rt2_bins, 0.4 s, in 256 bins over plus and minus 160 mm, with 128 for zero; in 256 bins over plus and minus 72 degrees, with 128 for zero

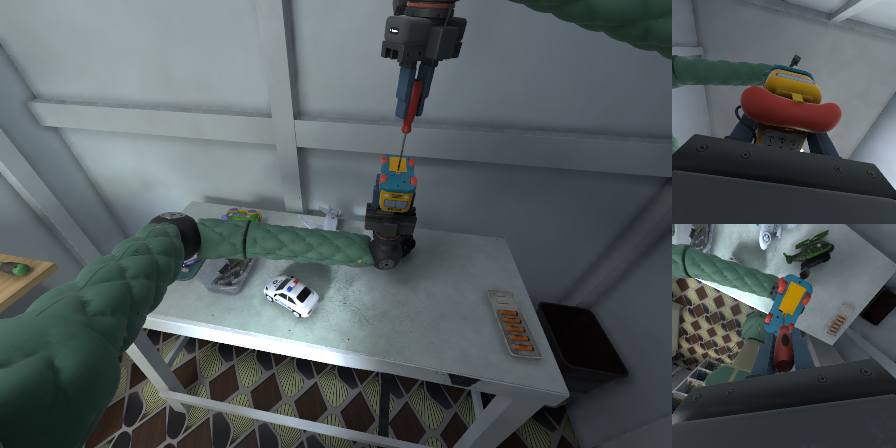R 631 -30 548, 1 4 -100, 63 -78 -2, 22. L 651 -28 397, 0 0 100, -1 100 0, 57. Base. Head 9 39. Camera 150 13 688, 76 13 -64, 16 -99 0

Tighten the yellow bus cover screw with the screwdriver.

0 128 128 124 128 127 126 255 128 128 128 128 128 128 145 128 128 128 128 128
